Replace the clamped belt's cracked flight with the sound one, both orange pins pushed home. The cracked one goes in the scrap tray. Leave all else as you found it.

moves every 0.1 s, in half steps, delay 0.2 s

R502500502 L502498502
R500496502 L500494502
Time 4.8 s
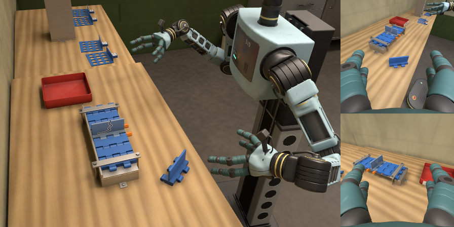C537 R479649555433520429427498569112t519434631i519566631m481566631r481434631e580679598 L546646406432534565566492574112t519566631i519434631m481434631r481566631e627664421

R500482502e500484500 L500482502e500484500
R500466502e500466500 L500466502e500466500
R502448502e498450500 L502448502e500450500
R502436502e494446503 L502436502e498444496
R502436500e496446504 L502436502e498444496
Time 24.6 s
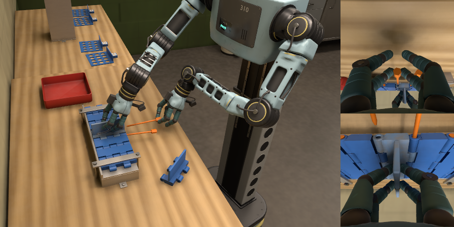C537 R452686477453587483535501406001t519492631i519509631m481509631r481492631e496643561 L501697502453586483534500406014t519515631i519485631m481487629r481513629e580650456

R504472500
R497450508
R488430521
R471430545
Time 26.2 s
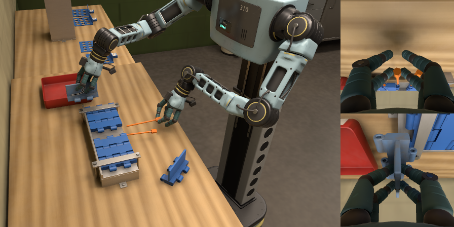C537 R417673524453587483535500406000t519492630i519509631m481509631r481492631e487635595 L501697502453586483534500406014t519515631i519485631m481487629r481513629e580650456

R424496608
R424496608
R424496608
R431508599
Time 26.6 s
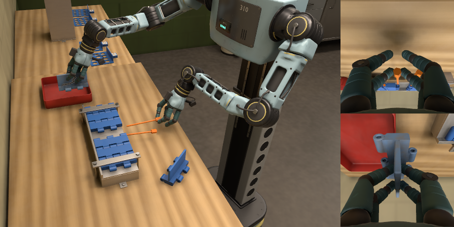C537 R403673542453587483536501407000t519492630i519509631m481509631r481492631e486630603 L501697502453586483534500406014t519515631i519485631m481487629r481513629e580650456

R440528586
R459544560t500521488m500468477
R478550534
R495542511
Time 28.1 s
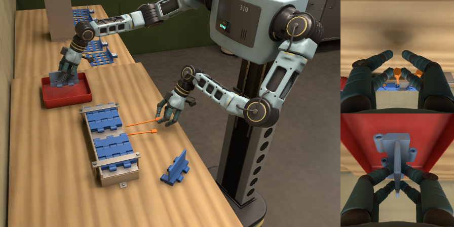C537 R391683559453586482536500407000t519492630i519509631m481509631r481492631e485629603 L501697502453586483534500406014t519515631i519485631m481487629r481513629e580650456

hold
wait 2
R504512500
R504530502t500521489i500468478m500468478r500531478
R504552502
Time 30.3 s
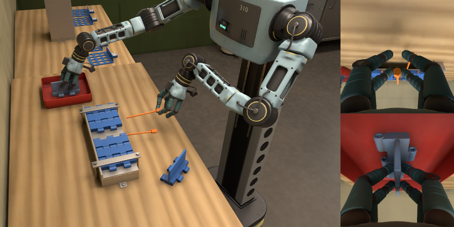C537 R391693559453586482536500407019t519483631i519517631m481517631r481483631e486631600 L502680493455587479542500409014t519515631i519485631m481487629r481513629e579648452

R544410465500494500500m500502500 L519494363498460500500
R571432444500488500500 L523498364498460500500
R591460424500484500500 L529500364498460500500
R604482413500482498500 L537500365498460500500
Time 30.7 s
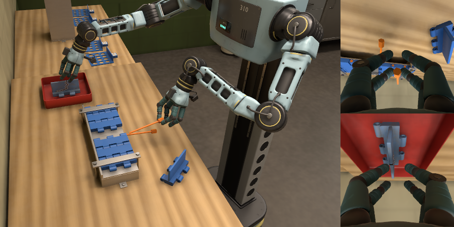C537 R397680554453586481538501408026t519479631i519521631m481521631r481479631e487629606 L504679473460587471559500419014t519515631i519485631m481487629r481513629e587646444

R609494408500482498500 L545500368498460500500
R611498406500482498500 L553498371500460500500
R611498406500482498500 L560498374498458500500
R613500406498482498500 L568498379498458500500
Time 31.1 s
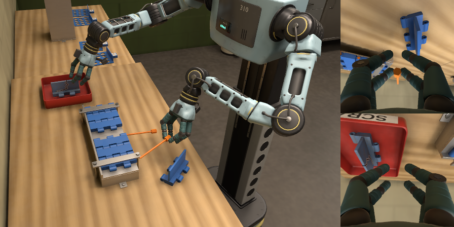C537 R416678537456587477548501412026t519479631i519521631m481521631r481479631e490630609 L512679448469587461578500438014t519515631i519485631m481487629r481513629e596643437

R611500406498482498500 L575498384498458500500e566468465
R611500406500482498500e512536465 L581500388498458500500e570462466
R609498408500482498500 L588498393498458500500e572460470
R609498408500482498500 L594500398498458500500
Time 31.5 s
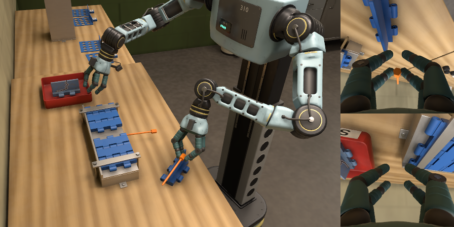C537 R432678524458587473556501417026t519479631i519521631m481521631r481479631e492635606 L523679430478587455590500456014t519515631i519485631m481487629r481513629e608637431

R609498408500482498500 L601498405500458500500
R609498408500482498500 L605498411500458500500
R609498410500482498500 L604498417498460500500
R609500410500482498500 L599498423498462500500
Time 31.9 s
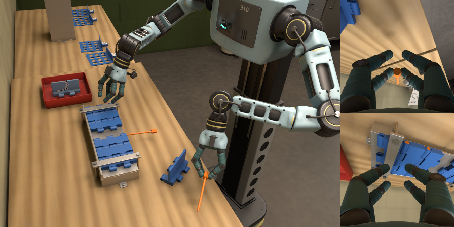C537 R451678507462587469564501423026t519479631i519521631m481521631r481479631e493641597 L540679414489587451598500479014t519515631i519485631m481487629r481513629e621630427

R607498409500482500500 L581498439498470500500
R607498409500482500500 L561498457500478500500
R607498409498482500500 L535498476500486498500
R607500411498482498500
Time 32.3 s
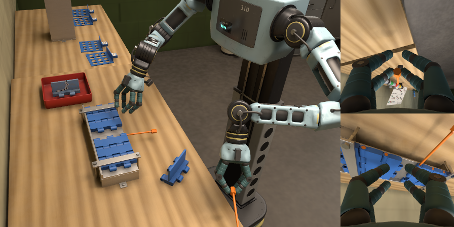C537 R469678492466588466571501430026t519479631i519521631m481521631r481479631e496645585 L555679402498586450600500497014t519515631i519485631m481487629r481513629e631620425

R607500411498482498500
R607500411500482498500
R609498412500482498500
R609496412500482498500
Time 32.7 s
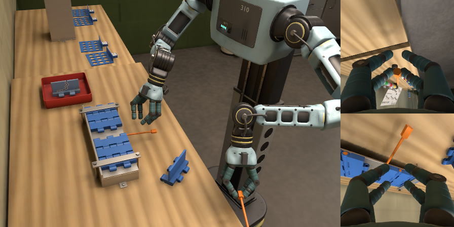C537 R487678476470588463578501438026t519479631i519521631m481521631r481479631e500648571 L557679400501587450600500501014t519515631i519485631m481487629r481513629e632619425

R609496412500482498500
R607498411500482500500
R602504415498482500500
R593512424498484500500
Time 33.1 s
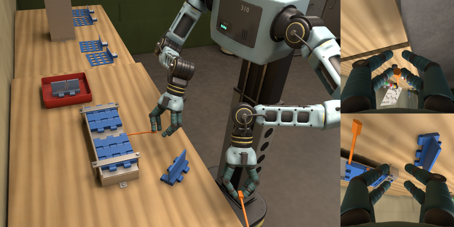C537 R505678460474588461584501446026t519479631i519521631m481521631r481479631e506647555 L557679400501587450600499501014t519515631i519485631m481487629r481513629e632619425

R566526447
R537536472500494498500
R513530493
R502518502
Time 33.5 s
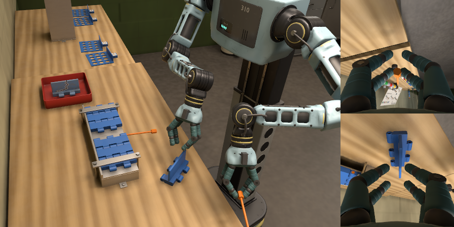C537 R518682449477588459588501452026t519479631i519521631m481521631r481479631e513646545 L557679400501587450600500500014t519515631i519485631m481487629r481513629e632619425

R500506504
L502498502
hold
hold
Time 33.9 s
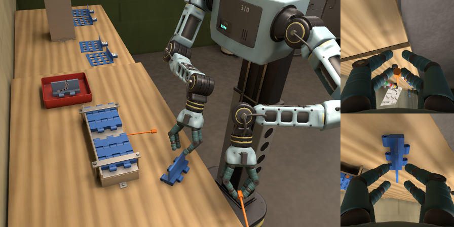C537 R518684449478589459588500452026t519479631i519521631m481521631r481479631e513646546 L557679400501587450600499500014t519515631i519485631m481487629r481513629e632619425

hold
hold
R497500506 L500498504
R497500508 L499498506
hold
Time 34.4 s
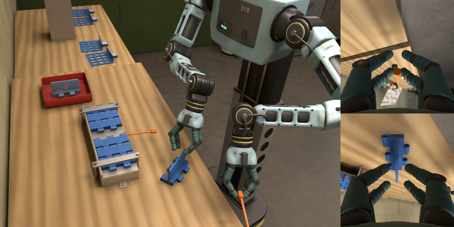C537 R518684449478589459588500452026t519479631i519521631m481521631r481479631e513646546 L557679400501587450600499500014t519515631i519485631m481487629r481513629e632619425

R500498504
hold
R500498502
hold
R500502502t500501500i500498500m500498500r500501500
R496514496498500500500t500505498i500491497m500491497r500508497
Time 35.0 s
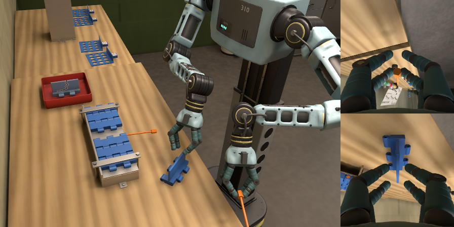C537 R518684450478589459588500452026t519479631i519521631m481521631r481479631e513646546 L557679401501587450600500500014t519515631i519485631m481487629r481513629e632619425

R495528487t500501500i500498500m500498500r500502500
R490544481498498502500t500506498i500490497m500490497r500510497
R489550477t500499501i500501501m500501501r500498501
R486550478t500504499i500493498m500493498r500506498
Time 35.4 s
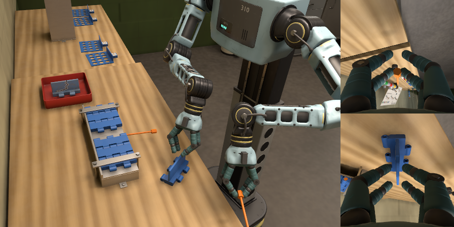C537 R517690447478588459588500453014t519484630i519514630m481514630r481485629e514646545 L557679401501587450600499500014t519515631i519485631m481487629r481513629e632619425

R490542483t500499501i500504501m500504501r500497501
R493528491t500499501i500504501m500504501r500498501
hold
Rr500498501
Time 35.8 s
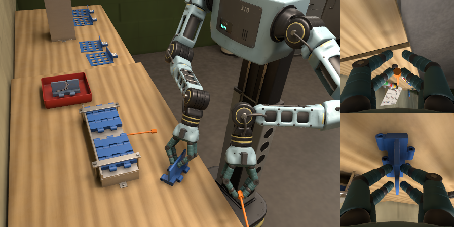C537 R515697444477588458588500453017t519483631i519516630m481516630r481484630e515645543 L557679401501587450600499500014t519515631i519485631m481487629r481513629e632619425

hold
hold
Rt500505500i500496500m500496500r500504500
hold
Rt500505500i500496500m500496500r500504500
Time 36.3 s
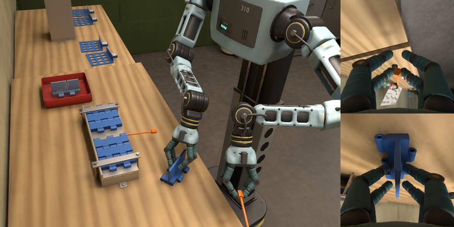C537 R515697444477588458588500453015t519485631i519516631m481516631r481484631e515645543 L557679401501587450600499500014t519515631i519485631m481487629r481513629e632619425

Rt500505500i500496500m500496500r500504500
Rt500505500i500496500m500496500r500504500
Rt500505500i500496500m500496500r500504500
Rt500501499i500495500m500496500r500504500
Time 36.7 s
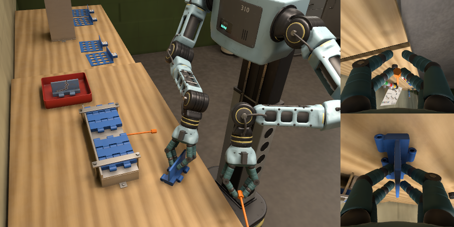C537 R515697444477588458588500453006t519490631i519512631m481512631r481488631e515645543 L557679401501587450600499500014t519515631i519485631m481487629r481513629e632619425

Rt500500499i500501500m500501500r500504500
Rt500507497i500491496m500491496r500508496
Rt500516493i500479489m500479489r500520489
Rt500523488i500468480m500468480r500529481
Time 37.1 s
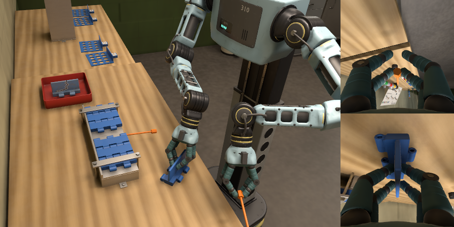C537 R515697444477588458588500453004t519491631i519511631m481511631r481491631e515645543 L557679401501587450600499500014t519515631i519485631m481487629r481513629e632619425

Rt500522488i500467479m500468479r500530480
R502494502
R502480502
R500458502 L498498504
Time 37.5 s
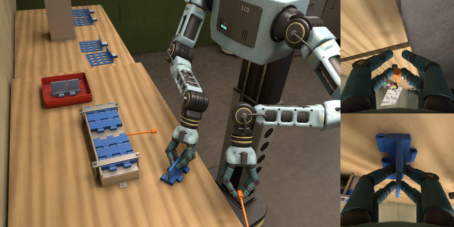C537 R515697444478588458588500453000t519493630i519510631m481509630r481492630e515645543 L557679401501587450600499500014t519515631i519485631m481487629r481513629e632619425

R500430502i500468478 L486498515498506502500
R495408506500502500500 L469500529498512502500
R482396514500506500500 L442500550498522502500
R461400524500514500500 L420502566498532502500
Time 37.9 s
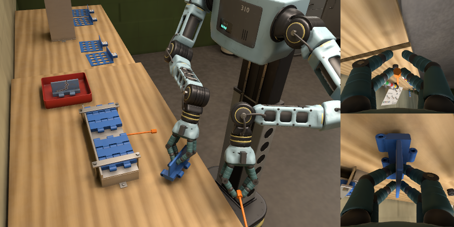C537 R515687444478588458588500453000t519493630i519510631m481509630r481492630e514644542 L555679402499586449600500498014t519515631i519485631m481487629r481513629e631621425

R433426539500522500500 L405502580498538502500
R408454552500530500500 L398502587498542502500
R392478562500536500500 L399502595498542502500
R386492566500540500500 L402502600500542502500
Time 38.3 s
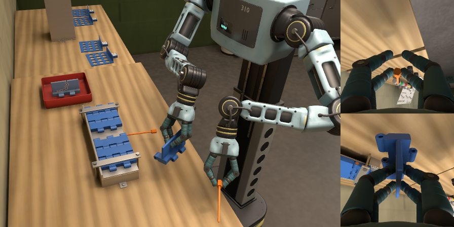C537 R505674449474588461583500444000t519493630i519510631m481509630r481492630e508643544 L540680414488586450598500478014t519515631i519485631m481487629r481513629e621631428

R386498566500540500500e476508538 L410502605500542502500
R384500566500540502500 L415500609500542502500
R384498566500540502500 L423500616500542502500
R386498566502538502500 L430500621500542502500
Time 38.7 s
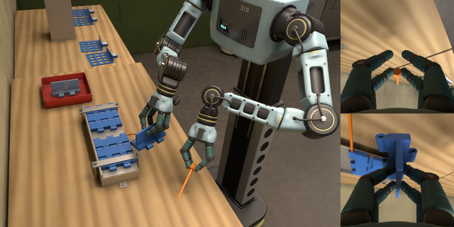C537 R486673459466588467568499427000t519493630i519510631m481509630r481492630e503644551 L523681431476585454589501455014t519515631i519485631m481487629r481513629e609639432

R386498566502538500500 L438498624500542502500
R386500564500538500500 L444498627500542500500
R393506560500538500500 L453498632500540500500
R405512554500532502500 L459498632500540500500e440514536
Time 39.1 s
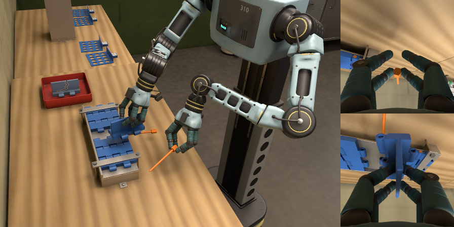C537 R466673470460588476550500413000t519493630i519510631m481509630r481492630e499643557 L511681451465585461576501435014t519515631i519485631m481487629r481513629e598644438

R435524537500522502500 L469498635502540500500
R465530522500512502500 L477498636502540500500
R489526509 L485498637502540500500
L489502636502540500500
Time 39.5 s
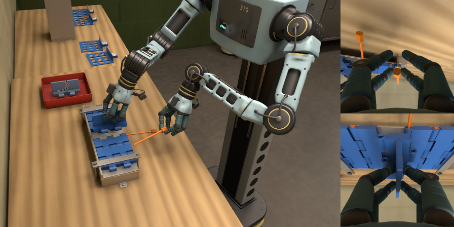C537 R453677477456588483537500407000t519493630i519510631m481509630r481492630e497643559 L505681474458585469559500419014t519515631i519485631m481487629r481513629e588646445

L492514630502538502500
L493532616500534502500
L495556584500524500500
L498574550502514500500
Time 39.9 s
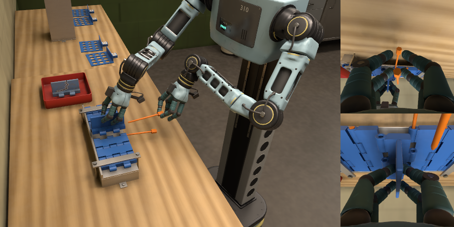C537 R452679478456588483536500407000t519493630i519510631m481509630r481492630e497643560 L502684498451585480538500407014t519515631i519485631m481487629r481513629e581649453

Rt500520489 L502576522
L503564506502502500500
L504540500
hold
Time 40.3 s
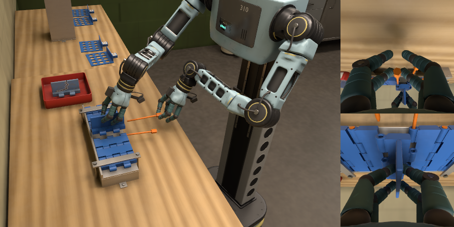C537 R452679478456588483536500407000t519493630i519510631m481509630r481492630e497643560 L502695503451585483534501406014t519515631i519485631m481487629r481513629e581651457

hold
hold
L502500498
hold
hold
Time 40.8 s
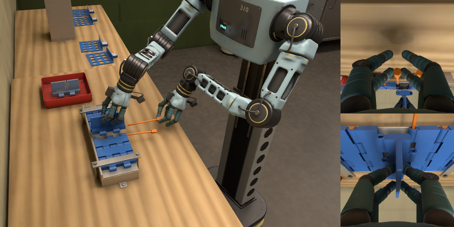C537 R452679478456588483536500407000t519493630i519510631m481509630r481492630e497643560 L502697503451585483534501406014t519515631i519485631m481487629r481513629e582651457

hold
R504498498 L502500498
hold
hold
hold
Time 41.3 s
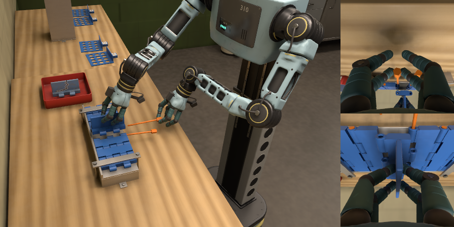C537 R452679477456588483536500407000t519493630i519510631m481509630r481492630e497643559 L502697502451585483534501406014t519515631i519485631m481487629r481513629e582651457

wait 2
R502502502
R502508502500498500500
R502512502
R502512502500498500500
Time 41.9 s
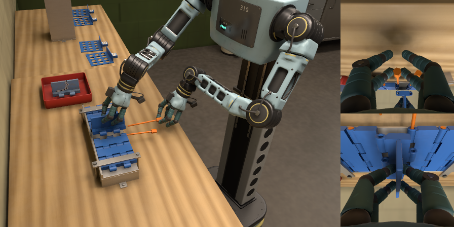C537 R452679477456588483536500407000t519493630i519510631m481509630r481492630e497643560 L502697502451585483534501406014t519515631i519485631m481487629r481513629e582651457

R502512502
R502512502
R502512502
R502512500
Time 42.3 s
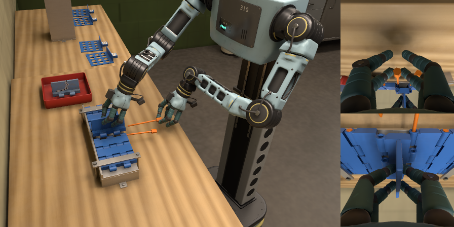C537 R452682477456588482537500407000t519493630i519510631m481509630r481492630e497644560 L502697502451585483534501406014t519515631i519485631m481487629r481513629e582651457

R502512500
R502512500
R502512502
R502510502
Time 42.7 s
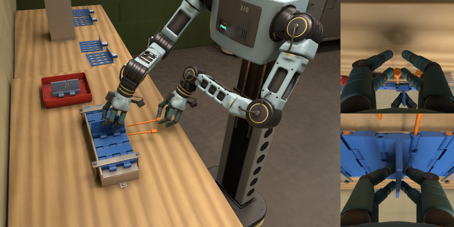C537 R452684477456588482537500407000t519493630i519510631m481509630r481492630e498644560 L502697502451585483534501406014t519515631i519485631m481487629r481513629e582651457

R502506502
hold
hold
Rt500512494i500479488m500479488r500519489 L492498497500502500500
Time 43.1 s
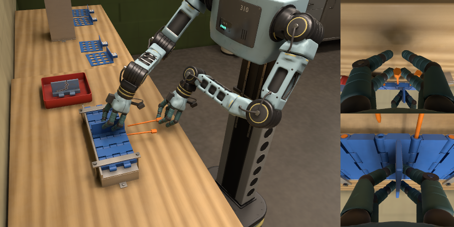C537 R452686477456588482537500407000t519493630i519510631m481509630r481492630e498644560 L502697502451585483534501406014t519515631i519485631m481487629r481513629e582651457

Rt500502499i500496498m500496498r500503498 L481498494
R502498500t500498500i500502500m500502500r500498500 L475498493
R502494500t500496500i500504500m500504500r500496500 L477498493
R502484500t500491500i500507500m500507500r500492500 L479498494
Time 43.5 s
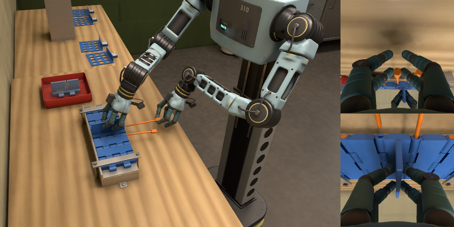C537 R452686477456588482537500407004t519492631i519511631m481511631r481491630e498644560 L499697501451585483533501406014t519515631i519485631m481487629r481513629e581650457

R502466500t500488500i500510500m500510500r500489500 L479498492
R502438502t500492500i500506500m500507500r500492500 L473498491
R497416508 L467498488
R479416530m500501500 L465498488
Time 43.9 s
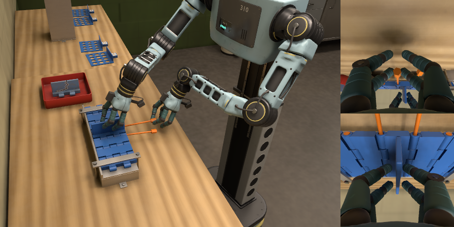C537 R452681477456588482537500407023t519481631i519520631m481519631r481481630e497644560 L495697500451585483533501406014t519515631i519485631m481487629r481513629e578649457

R458430556r500500501 L469498488
R439450582 L479498492
R429468595
R427478598 L498500500
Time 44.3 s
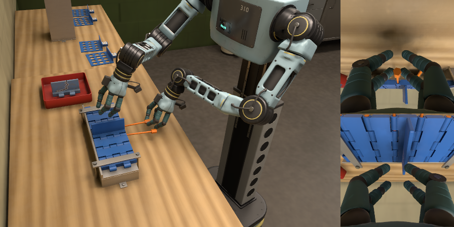C537 R446668485456588482537499407024t519480631i519520631m481520631r481480631e493641565 L490697498451585484533501406014t519515631i519485631m481487629r481513629e575648458

R431482593
R445486574
R460490554
R478494532
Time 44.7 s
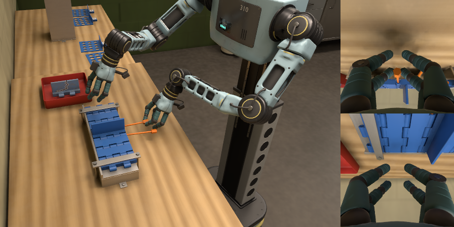C537 R434665500456588482537499407024t519480631i519520631m481520631r481480631e489640577 L489697498451585483533501406014t519515631i519485631m481487629r481513629e575648458

hold
hold
hold
hold
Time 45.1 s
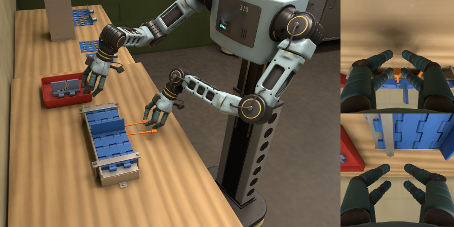C537 R431665504456588482537500407024t519480631i519520631m481520631r481480631e488639579 L489697498451585483533501406014t519515631i519485631m481487629r481513629e575648458

L504498500m500506498r500494498
Lm500499500r500500499
L506498501t500502500i500498500m500498500r500502500
L508500501t500505500i500495500m500496500r500504500
L521500506t500510500i500489500m500490500r500510501
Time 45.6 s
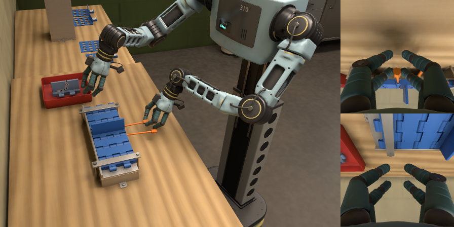C537 R431665504456588482537500407024t519480631i519520631m481520631r481480631e489639579 L489697498451585483533501406015t519516631i519485631m481485630r481514629e575648458

L535500510i500491500m500490501r500510501
L549500508m500493501r500507501
L557502498500498498500r500504501
L550504483498496496500
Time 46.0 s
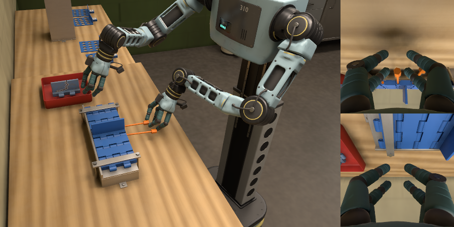C537 R431665504456588482537500407024t519480631i519520631m481520631r481480631e489639579 L495697499450585484533501406034t519525631i519475631m481476630r481524630e578649457

L537506474
L521504476500498496500
L512502485500498498500
hold
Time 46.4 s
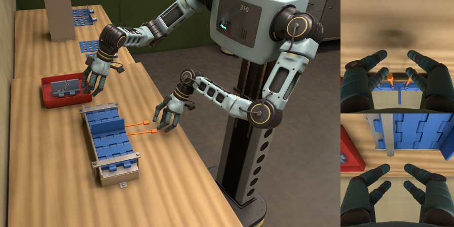C537 R431665504456588482537500407024t519480631i519520631m481520631r481480631e488639579 L501698496452586482535500406035t519526631i519474631m481475631r481525631e583650454

hold
L502500500
hold
L496500498
L489498495
